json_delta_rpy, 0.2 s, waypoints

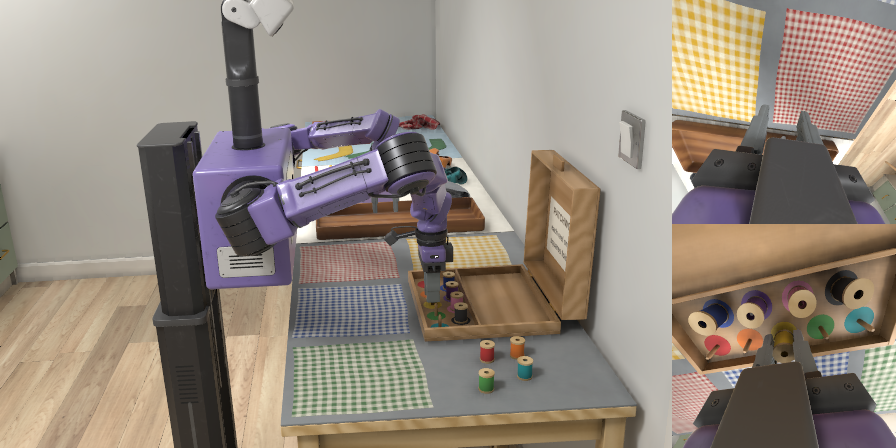R 426 20 39, 0 0 -100, 0 -100 0, 27. L 348 339 140, 0 0 -100, -100 1 0, 42. Base. Camera 230 -1493 762, -1 94 -34, 100 -1 -5

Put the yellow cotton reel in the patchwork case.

{"right": {"position": {"x": -0.8, "y": -0.3, "z": -8.1}, "grip": 0.23}, "base": {"forward": -0.2, "left": 0.0, "turn_left": 0.0}}
